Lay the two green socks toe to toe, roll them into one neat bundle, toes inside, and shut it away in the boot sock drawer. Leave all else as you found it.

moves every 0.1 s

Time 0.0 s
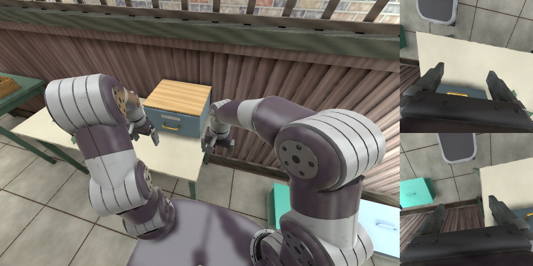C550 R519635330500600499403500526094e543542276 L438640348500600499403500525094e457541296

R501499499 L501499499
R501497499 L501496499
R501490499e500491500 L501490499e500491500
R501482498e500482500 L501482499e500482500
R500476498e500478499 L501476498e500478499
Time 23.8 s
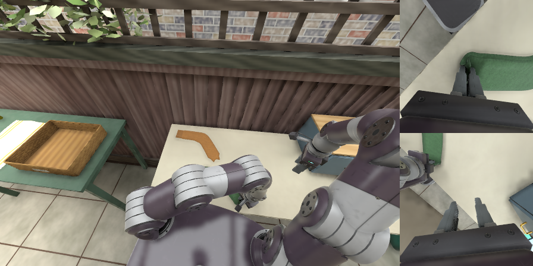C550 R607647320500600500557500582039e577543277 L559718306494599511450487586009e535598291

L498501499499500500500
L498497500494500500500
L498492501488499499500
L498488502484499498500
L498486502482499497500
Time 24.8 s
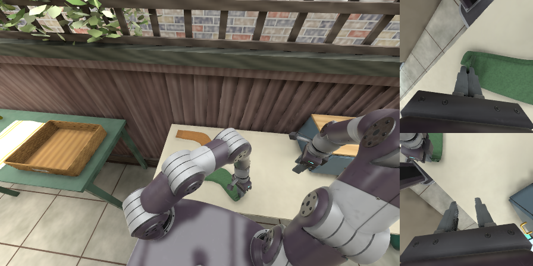C550 R607647320500600500557500582039e577543277 L557708310515592463451539578004e524593311

L491496514486499487500
L488501519487500487500
L485505524488500488500
L484510525493500493500
L486513523498500498519
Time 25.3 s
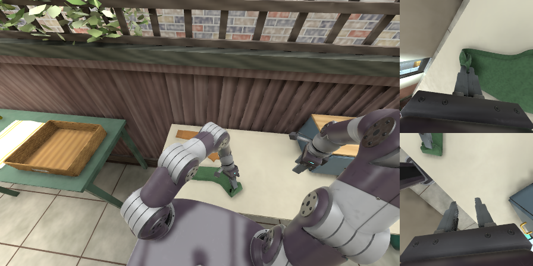C550 R607647320500600500557500582039e577543277 L550711321531579447461562568010e513603326

L491508513
L495498506501500501500
L493481509507500504500
L491469514512500507511
L494476509514500510500
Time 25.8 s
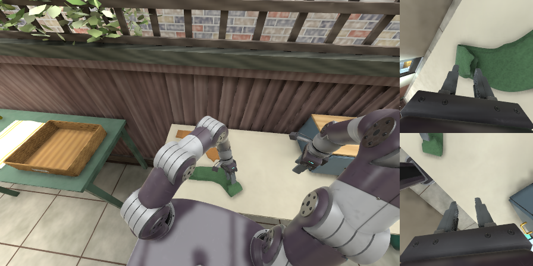C550 R607647319500600500557500582039e577543277 L546705327527585454457553573034e510596327

L499487500514501512500
L505494489514502514500
L509497482514501514500
L511498480513501513500
L509499480513501513500
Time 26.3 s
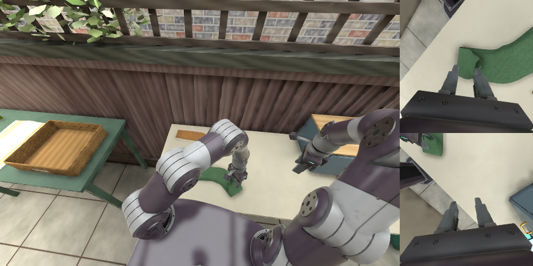C550 R607647320500600500557500582039e577543277 L550702321500598480449517584034e520586313

L507499484516501509500
L505499488518501505500
L504499489518501502500
L503499490516501500500
L502499494510500500500
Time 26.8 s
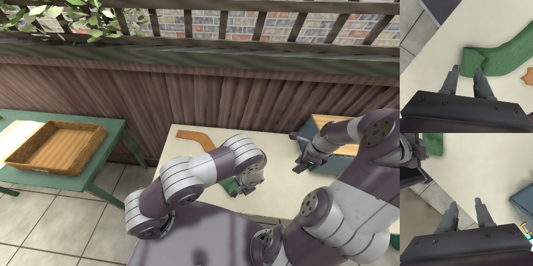C550 R607647320500600500557500582039e577543277 L553702315493599511451487586034e528583297

hold
hold
hold
hold
hold
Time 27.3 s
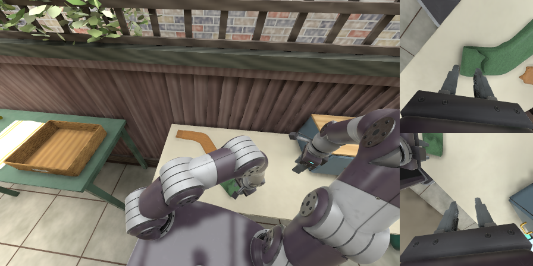C550 R607647320500600500557500582039e577543277 L554702315492599512450486585034e528583296

L498499499
hold
hold
hold
L498508500
L498517501
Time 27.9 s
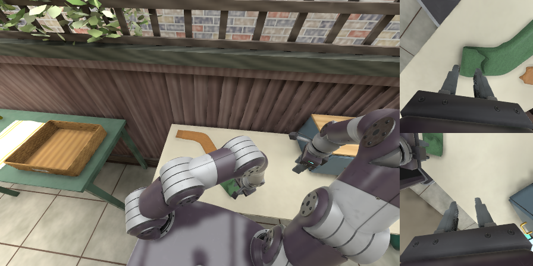C550 R607647320500600500557500582039e577543277 L553703316492599512450486586034e529584296

L498525501500500499500
L498530502
L498527502
L497520501500500499496
L497510502
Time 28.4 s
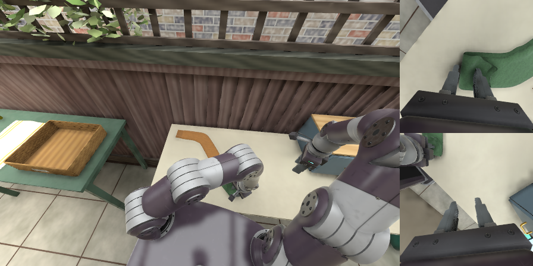C550 R607647320500600500557500582039e577543277 L553716317493599512450486586033e531596298

L497504503500500499487
L496503504499500499500
L496503504498500499491
L496504503499500500491
L497504501500500500495
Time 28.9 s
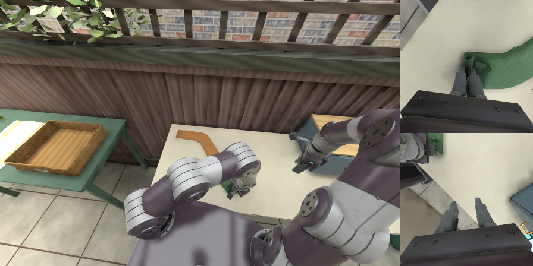C550 R607647320500600500557500582039e577543278 L552717319494599511450488586009e531596301

L498504500500500500495
L498503500498500500500
L497496501492499499500
L497489502485499498500
L497485502482499498500
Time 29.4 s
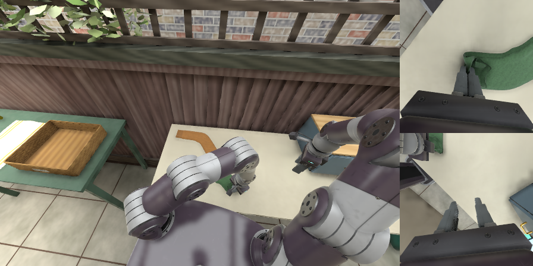C550 R607647320500600500557500582039e577543277 L551715319495600499449498586006e529594306

L498483502481499497500
L498482502482498493500
L498483503483498490500
L496485505485498488500
L495487508486498487500
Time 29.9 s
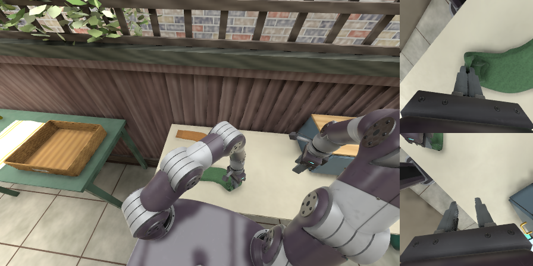C550 R607647320500600500557500582039e577543277 L550707321510594468449532580006e520591318

L493491510486498487500
L492495513486498487500
L489500516486498487500
L486505521487498487500
L484516525492497492500
